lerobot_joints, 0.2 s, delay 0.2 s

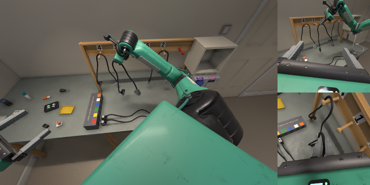R joints 36 52 -15 122 -137 95 -3, 605 -383 450, 68 -7 -73, 40 -81 44, 8. L joints 15 18 -6 131 86 -69 139, 471 70 471, 24 -97 -7, -96 -23 -16, 110. Torso joints 774. Camera 108 -59 803, 45 -48 -75, -73 -68 0
{"right_j1.pos": 35.9, "right_j2.pos": 51.8, "right_j3.pos": -14.7, "right_j4.pos": 122.3, "right_j5.pos": -136.9, "right_j6.pos": 95.3, "right_j7.pos": -2.8, "right_grip.pos": 7, "left_j1.pos": 15.3, "left_j2.pos": 18.2, "left_j3.pos": -6.1, "left_j4.pos": 130.6, "left_j5.pos": 85.8, "left_j6.pos": -69.3, "left_j7.pos": 139.1, "left_grip.pos": 100, "t1.pos": 774.4}

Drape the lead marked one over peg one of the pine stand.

{"right_j1.pos": 40.0, "right_j2.pos": 50.8, "right_j3.pos": -16.5, "right_j4.pos": 121.3, "right_j5.pos": -136.9, "right_j6.pos": 97.1, "right_j7.pos": -3.8, "right_grip.pos": 0, "left_j1.pos": 15.2, "left_j2.pos": 18.2, "left_j3.pos": -6.0, "left_j4.pos": 130.7, "left_j5.pos": 85.8, "left_j6.pos": -69.4, "left_j7.pos": 139.1, "left_grip.pos": 100, "t1.pos": 774.4}
